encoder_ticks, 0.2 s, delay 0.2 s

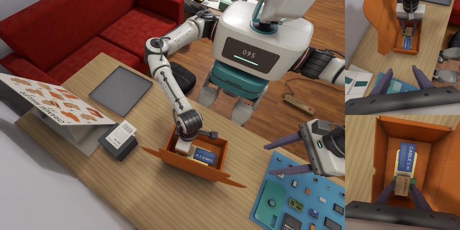R joints 98 13 -98 72 99 -87 -43, 531 -51 35, 0 0 -100, 98 18 0, 56. L joints 125 57 -102 100 118 -83 -18, 471 220 211, 18 -32 -93, -89 -46 -1, 69. Torso joints 206. Base. Camera 741 20 735, -40 -25 -88, -53 85 0
3158,2199,938,2864,3173,1059,1560,56,3473,2695,885,3191,3390,1099,1842,69,206,0,0,2048

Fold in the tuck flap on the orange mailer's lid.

3255,2221,978,2867,3232,987,1550,50,3435,2624,900,3078,3390,1117,1708,69,206,0,0,2048
